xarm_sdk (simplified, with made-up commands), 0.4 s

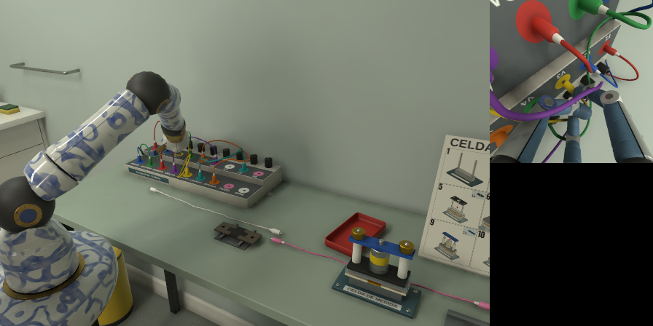R 715 212 87, 58 54 -62, 45 42 79, 13, tips 0 21 117, 7 8 144, -7 9 144. Base. Camera -262 -752 626, 75 52 -41, 55 -83 -5
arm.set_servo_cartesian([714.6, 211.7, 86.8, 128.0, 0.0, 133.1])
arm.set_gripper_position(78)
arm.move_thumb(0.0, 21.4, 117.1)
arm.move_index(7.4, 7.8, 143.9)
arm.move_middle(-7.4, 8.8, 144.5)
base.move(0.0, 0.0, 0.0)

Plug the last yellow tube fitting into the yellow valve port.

arm.set_servo_cartesian([710.2, 208.9, 67.4, 129.2, -0.4, 133.3])
arm.set_gripper_position(10)
arm.move_thumb(0.0, 21.4, 118.1)
arm.move_index(-7.9, -3.4, 132.7)
arm.move_middle(6.9, -3.5, 134.3)
